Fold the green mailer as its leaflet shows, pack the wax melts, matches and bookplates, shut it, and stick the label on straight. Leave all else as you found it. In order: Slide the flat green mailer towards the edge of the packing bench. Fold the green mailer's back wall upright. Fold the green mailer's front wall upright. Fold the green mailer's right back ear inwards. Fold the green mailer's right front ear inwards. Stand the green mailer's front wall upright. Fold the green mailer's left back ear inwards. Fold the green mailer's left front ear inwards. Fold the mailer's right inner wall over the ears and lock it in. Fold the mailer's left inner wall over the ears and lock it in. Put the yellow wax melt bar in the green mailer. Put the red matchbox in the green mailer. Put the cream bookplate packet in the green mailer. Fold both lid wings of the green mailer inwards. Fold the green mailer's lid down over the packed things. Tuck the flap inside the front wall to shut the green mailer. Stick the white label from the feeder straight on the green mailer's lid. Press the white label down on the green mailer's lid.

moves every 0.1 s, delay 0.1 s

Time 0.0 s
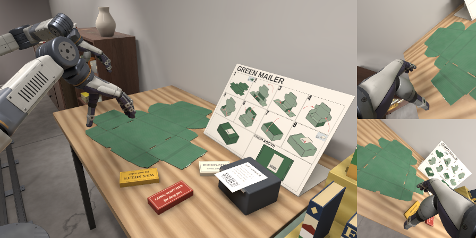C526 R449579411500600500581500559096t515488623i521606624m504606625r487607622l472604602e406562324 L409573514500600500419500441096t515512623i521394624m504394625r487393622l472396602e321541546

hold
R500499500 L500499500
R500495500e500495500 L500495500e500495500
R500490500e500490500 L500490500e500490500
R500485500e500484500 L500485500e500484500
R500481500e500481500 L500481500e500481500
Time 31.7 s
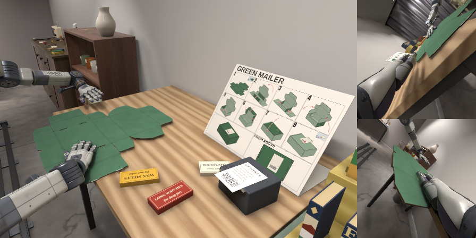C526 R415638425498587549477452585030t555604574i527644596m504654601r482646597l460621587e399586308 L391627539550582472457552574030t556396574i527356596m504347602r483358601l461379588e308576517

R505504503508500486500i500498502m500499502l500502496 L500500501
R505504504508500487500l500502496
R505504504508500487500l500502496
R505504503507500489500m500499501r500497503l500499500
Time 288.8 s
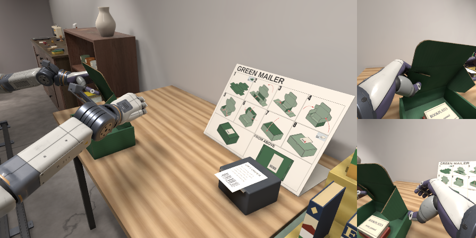C526 R458580429480564574573458555054t515512624i521582625m504582625r488582622l473584609e410574309 L421583478567557454427544448003t515459622i521441625m504442623r487443621l472443609e291584503

R511473497482503494500t500501500i500499500r500498500l500498500
R510471499481504494500t501506500i500497500m500498500
R508471501481504494500t500499500i500499500m500497500l500499500
R504473507481504494500t500504500i500498500m500499500r500499500
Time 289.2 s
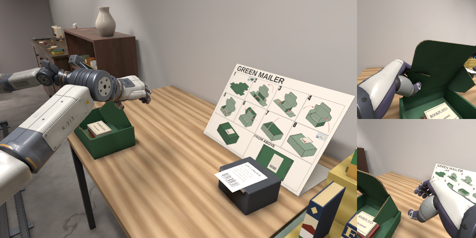C526 R463570427489581557573467561048t515517624i521579625m504580625r488580622l473582609e420566310 L421583478567557454427544448003t515459622i521441625m504442623r487443621l472443609e291584503

R498475513481504494500t500498500i500499500m500499500
R491478520481504494500i499500500
R485480526481503494500i500501500
R482482532481503495500
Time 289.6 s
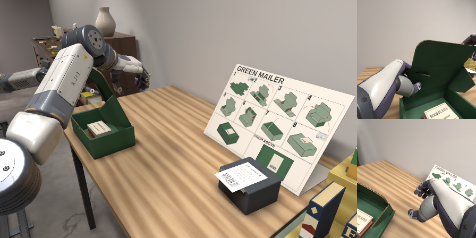C526 R461561432499594534574478564048t515516624i521578625m504579625r488579622l473582609e433561324 L421583478567557454427544448003t515459622i521441625m504442623r487443621l472443609e291584503

R479484535482503495500
R476487537485503495500
R473490538489502496500
R470495539493501498500
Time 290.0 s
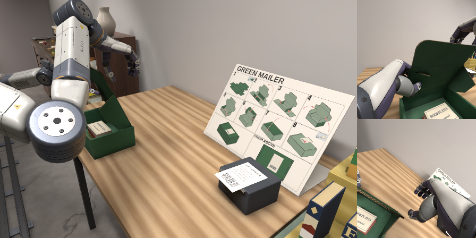C526 R453555445507599512575487565049t515515624i521579625m504579625r488579622l473582609e443558352 L421583478567557454427544448003t515459622i521441625m504442623r487443621l472443609e291584503

R469499540496500499500i500499500
R471501538
R474501534
R481502524
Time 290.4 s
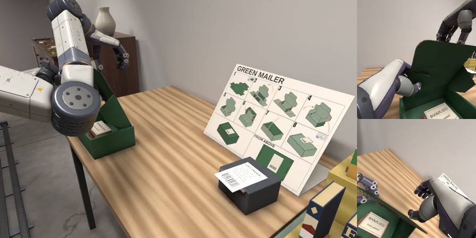C526 R441554460508599507575489565048t515515624i521578625m504579625r488579622l473582609e443556374 L421583478567557454427544448003t515459622i521441625m504442623r487443621l472443609e291584503

R488501515
R495501507
hold
hold
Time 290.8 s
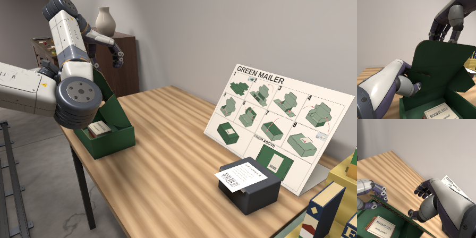C526 R436555466508599507575489565048t515515624i521578625m504579625r488579622l473582609e441556382 L421583478567557454427544448003t515459622i521441625m504442623r487443621l472443609e291584503

hold
R493502497
R486504494501499499500
R483507492 Lt499489497m501508496r501502499
R485509491501499499500
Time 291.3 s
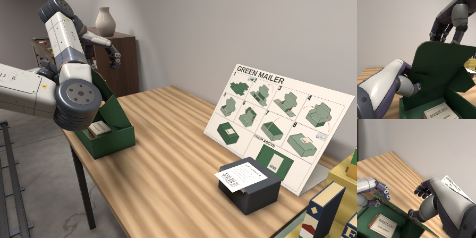C526 R433556464509599508575488566048t515516624i521578625m504579625r488579622l473582609e440557382 L421583478567557453427544448003t515460622i521442625m504442623r487443621l472443609e291584503

R488512491
R490513492499500501500t500497500 Lt501486495i499508497m501506496r500501499
R493511495t500496501e500503495
R496508497499500501500t499495501 Li500506498
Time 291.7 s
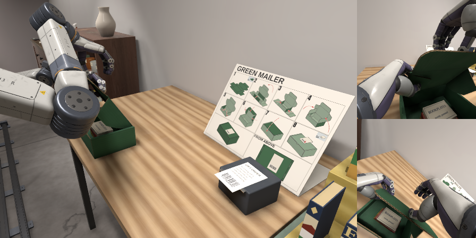C526 R428560461509599508574488566045t516518624i521578625m504579625r488579622l473582609e439560380 L421584478567558453426543448004t513462623i520444624m505443623r488441622l472442609e291584503

Rt499494501 Lt502484494i500505498m500506497l501502499
R499503499 Lt503484494
Rt499494500
Rt499493500
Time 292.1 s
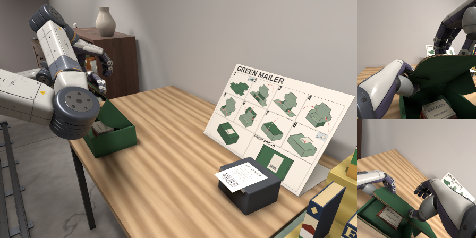C526 R427561460508599508575489566046t516518624i521578625m504579625r488579622l473582609e439560379 L421584478567558453426544448004t513462623i521445624m505443623r488441622l472441609e291584503

hold
Rt499492500 Ll501502500e500504495
Lt504483494e500513485
Li500504499e502521475
L500499501l501503499e503525468
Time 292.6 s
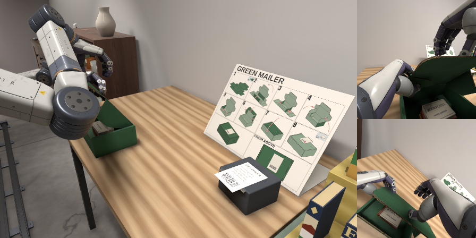C526 R427561460508599508575489566048t516516624i521578625m504579625r488579622l473582609e439560379 L421584478567558453426544448004t513462623i520445624m505443623r488440622l472441610e291585501

R500501500t498493500 Le505524464
Rt498493501 Le507524460
Le510524457
Lt505483493e513522454
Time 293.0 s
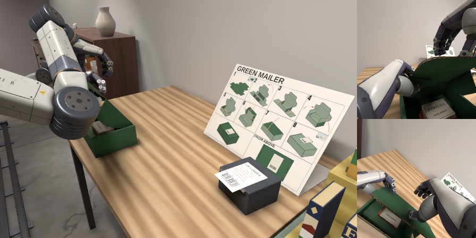C526 R427561460508599508575489566049t516514625i521578625m504579625r488579622l473582609e439560379 L421584478567558453426544448004t513463624i521445624m505443623r488440622l472441609e293595488

Rt498494500 Le517520451
Le515514459
Rt497495500 Lr500503499
Li500503499
